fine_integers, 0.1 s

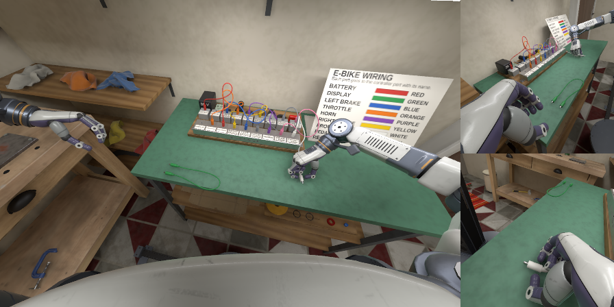R 404 -296 -3, -44 4 -90, 9 100 0, 13, tips 17 27 107, 18 66 108, 7 44 74, -10 40 66, -21 39 59. L 466 406 180, -33 -44 -83, -63 76 -15, 24, tips 15 -28 124, 21 -66 125, 4 -66 125, -12 -67 122, -27 -69 109. Base. Camera 125 -4 538, 61 -3 -79, -5 -100 0
40369,-29560,-276,-1156,-26867,-313,1264,1692,2746,10661,1779,6644,10761,663,4375,7366,-969,4002,6580,-2120,3923,5925,46599,40635,17999,8405,-24870,4480,2380,1510,-2751,12443,2097,-6615,12537,408,-6647,12498,-1241,-6715,12170,-2741,-6878,10932,0,0,0

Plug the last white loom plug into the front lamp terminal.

40390,-29553,-423,-1164,-26886,-314,1327,1684,2689,10673,1781,6636,10761,664,4376,7377,-973,3994,6577,-2097,3920,5924,46609,40658,17977,8405,-24870,4481,2336,1518,-2753,12445,2095,-6638,12465,409,-6578,12545,-1244,-6710,12173,-2735,-6864,10930,-2,-4,0
